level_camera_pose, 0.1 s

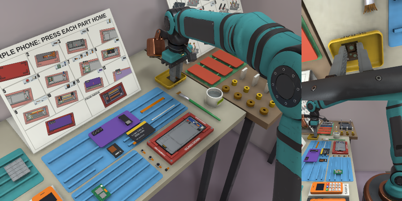R 94 687 878, 0 100 0, -73 0 -68, 20. Camera 702, 0 68 73, 100 0 0
R523672470500600500427500432020

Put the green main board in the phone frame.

R524667469
